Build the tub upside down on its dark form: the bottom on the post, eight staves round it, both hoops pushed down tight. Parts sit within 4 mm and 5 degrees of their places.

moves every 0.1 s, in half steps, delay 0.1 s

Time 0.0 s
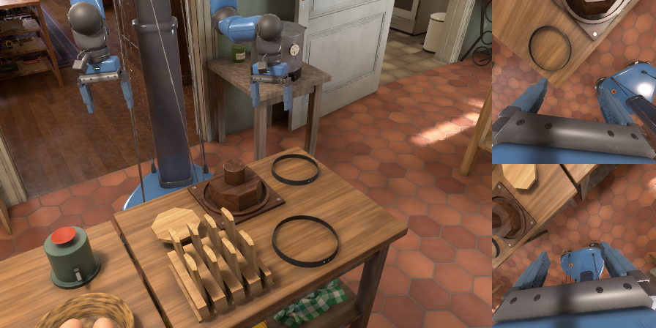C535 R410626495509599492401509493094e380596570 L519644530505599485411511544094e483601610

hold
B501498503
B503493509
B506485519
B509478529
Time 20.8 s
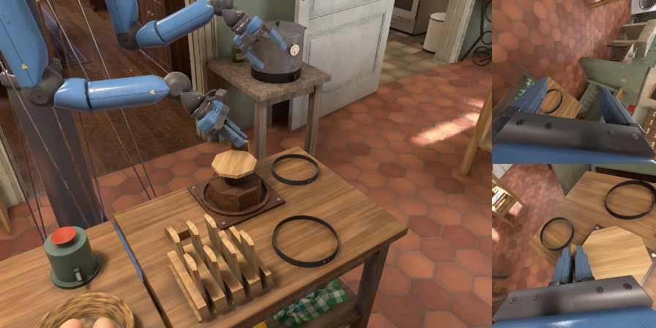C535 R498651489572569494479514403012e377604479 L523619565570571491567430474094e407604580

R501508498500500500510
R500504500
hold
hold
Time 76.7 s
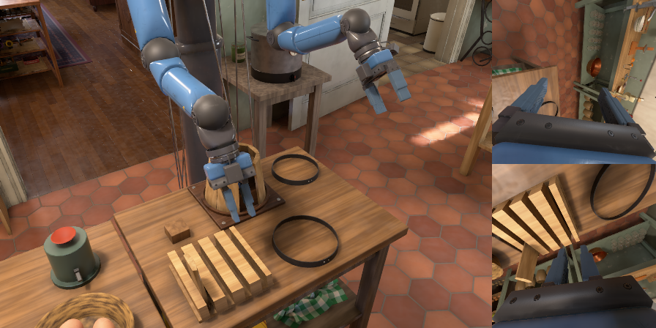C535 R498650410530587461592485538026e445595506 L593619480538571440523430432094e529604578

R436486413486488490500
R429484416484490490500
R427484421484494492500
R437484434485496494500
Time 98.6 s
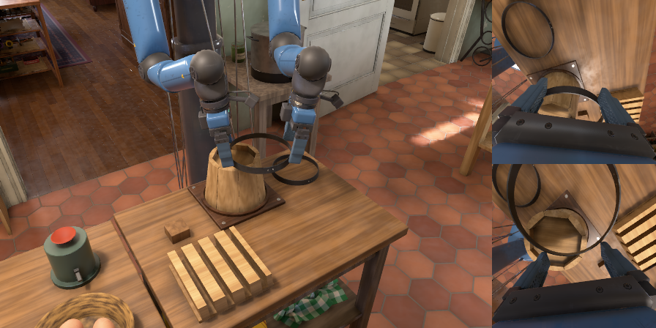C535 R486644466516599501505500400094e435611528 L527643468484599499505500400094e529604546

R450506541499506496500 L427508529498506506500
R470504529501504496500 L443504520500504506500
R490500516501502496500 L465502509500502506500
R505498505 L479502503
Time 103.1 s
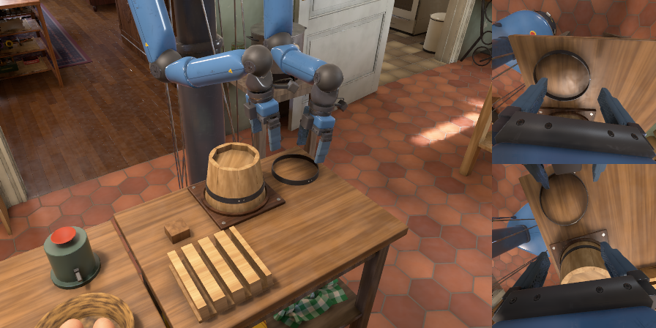C535 R516649491511599506547500412094e443610530 L549669504486599494542500409094e527612580

R531560525501490498500 L528540561503482497500
R510576509 L515526539502488499500
R500586500 L506512518
R499584498
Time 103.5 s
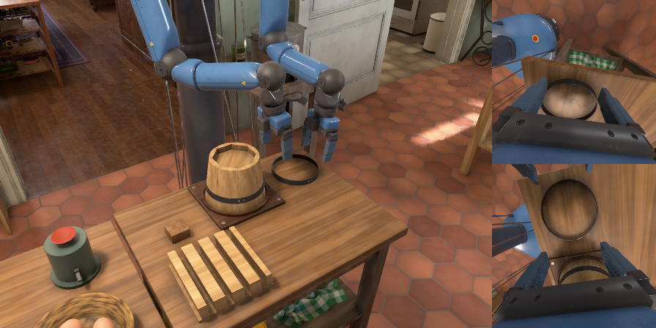C535 R522664496510599506553500415094e446610530 L554677516489599494553501415094e523612589

R499568498
R500548500
R499524502
R499508502
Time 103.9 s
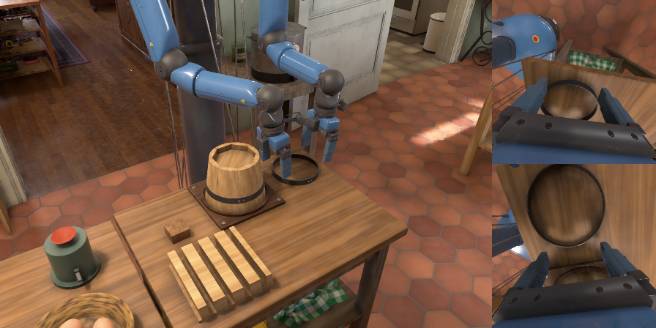C535 R522677495511599507552500415094e446609530 L554677516489599494552500415094e522612589

hold
hold
L500500500
hold
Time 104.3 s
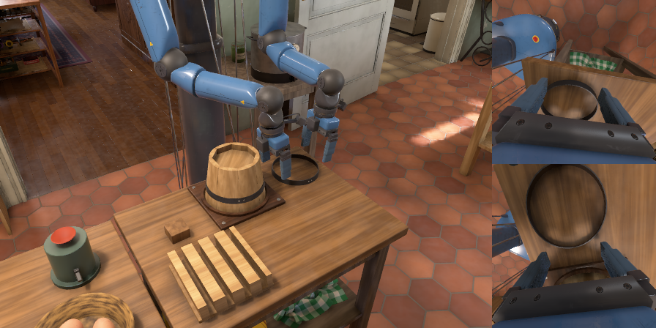C535 R522677495511599506552500415094e446610530 L554677516489599494552500415094e522612589

R500500500
R500506500 L500508500
R500516500 L498518499
R499528502499498502500 L497528497498498499500
R501534502 L495536497
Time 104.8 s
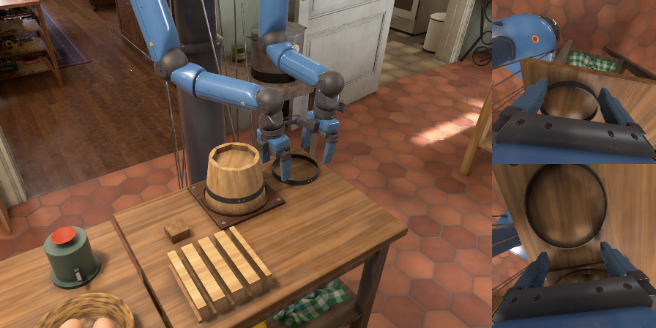C535 R522679495511599507552500415094e447609530 L554679516489599494552500415094e522612589

R505530503 L493532496
R509518504 L491520494
R511506507 L491506494
R508498508 L491496494
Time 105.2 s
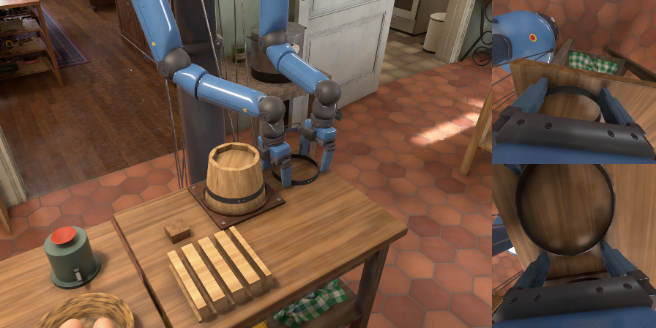C535 R523685496510599506553500415094e449609529 L553686515490599493553500415094e523612588

R508488508 L491486494
R509476506 L491476494
R511476507 L491476494
R511482507 L493484494
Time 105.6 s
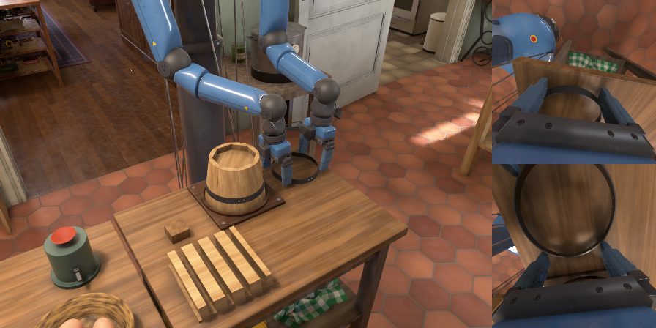C535 R523683496508600505553500415094e449609530 L552683515491599494553500415094e523612589

R511488507 L493490494
hold
hold
hold
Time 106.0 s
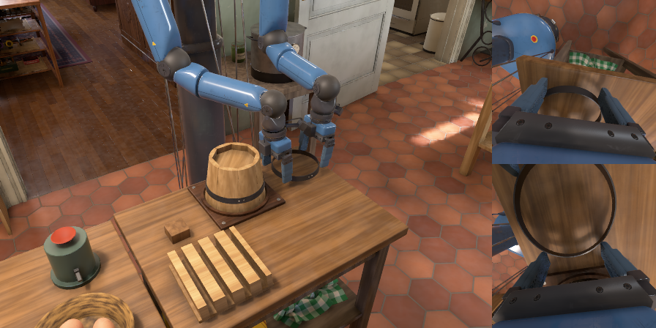C535 R523681496508600505553500415094e448609530 L552681515491599494553500415094e523612589

R511490507 L493494494
R511478507e502482501 L493480494e500482500
R511464507e502464501 L491464494e500464500
R511458507e502456501 L491458494e501456498
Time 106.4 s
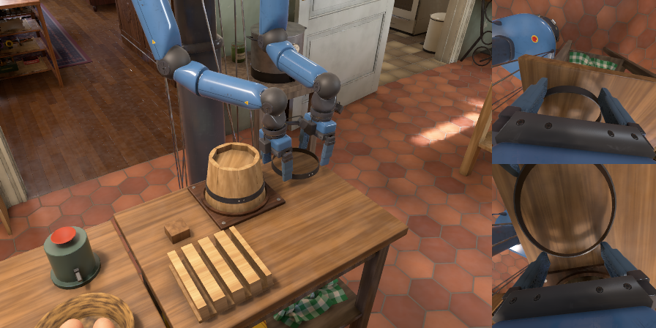C535 R523678496508600505553500415094e448608530 L552678515491599494553500415094e523611589

R511462507e502462501 L491464494e501462498
R511474507e502476501 L493476494e501478498
hold
hold
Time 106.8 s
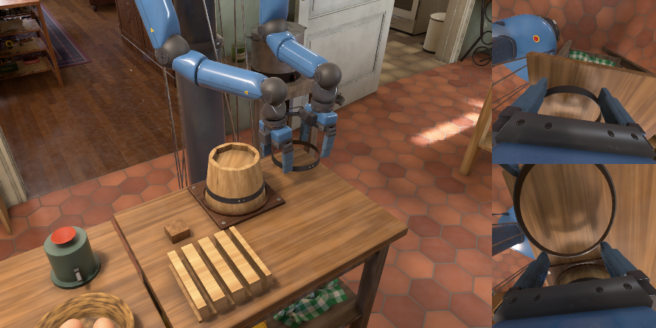C535 R523672496508600505553500415094e449600530 L552672515491599494553500415094e523603589

hold
hold
hold
R507482506 L489484493
R505466503 L488468491
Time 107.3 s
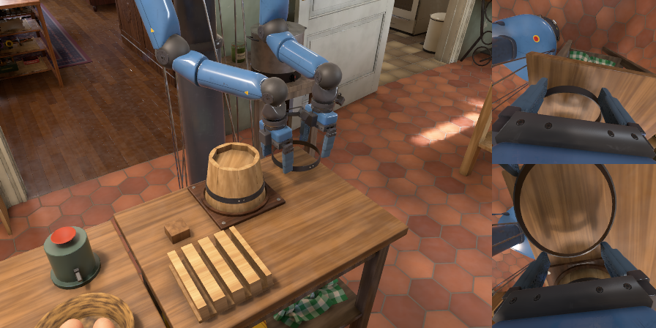C535 R523672496508600505553500415094e449600530 L552672515491599494553500415094e523603589

R502442501 L485444488
R499422498 L481424487
R495412497 L475414483
R489412493 L470414480
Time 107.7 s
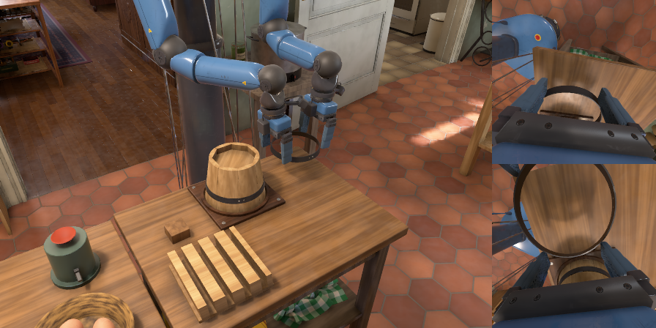C535 R521661495508600505553500415094e446601531 L551661513491599494553500415094e523603590

R475428483 L458430471
R461450473 L444450461
R446474461 L428474450
R435488454 L416488441
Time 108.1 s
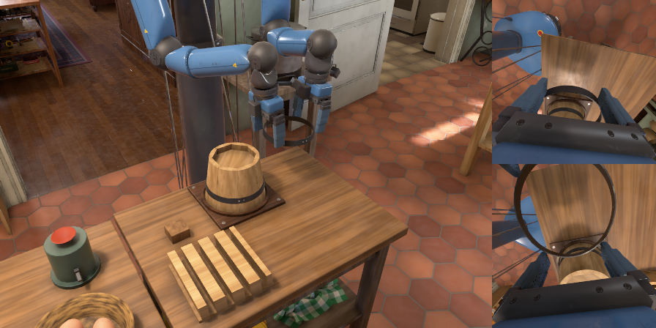C535 R514647490508600505553500415094e443601530 L544647509491599494553500415094e524603587

R430496451 L413496438
R428498450 L411496438
R428498452 L410496440
R430498453 L412496440
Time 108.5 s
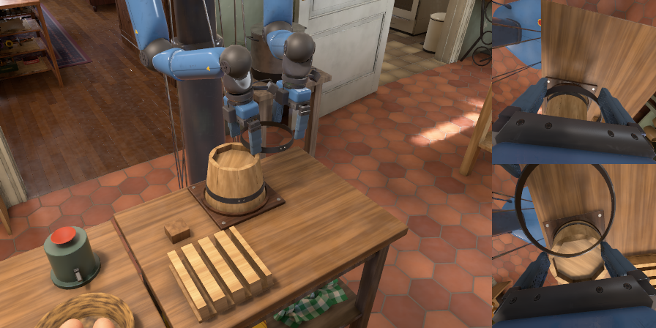C535 R498646479509599505553500415094e437602531 L527646497492600495554500416094e526603578

R433498456 L416496441
R440498460 L423494447
R459498473 L442494460
R479498486 L461496473
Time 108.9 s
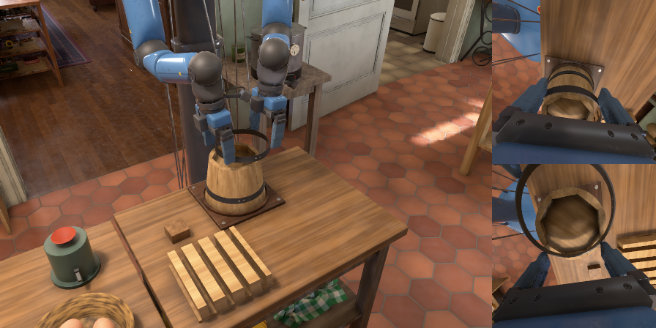C535 R481645468509599505553500415094e433603531 L511646487492600495553500416094e524602568

R494498498 L477496484
R505498505
hold
hold
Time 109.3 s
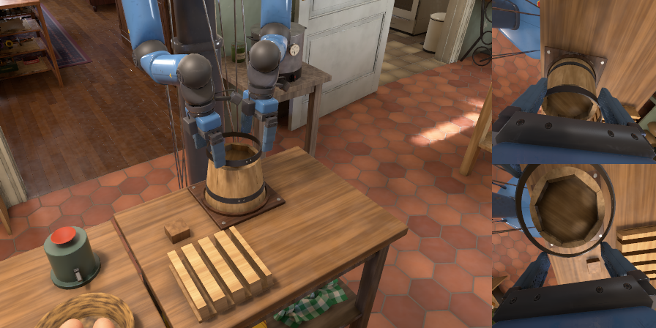C535 R477645465509599505553500415094e433603530 L507646484491599495553500415094e523602565

hold
R507506506 L490500491498500501500
R507516506505500495500 L492508492
R509532506506500493500 L491524494498500501500
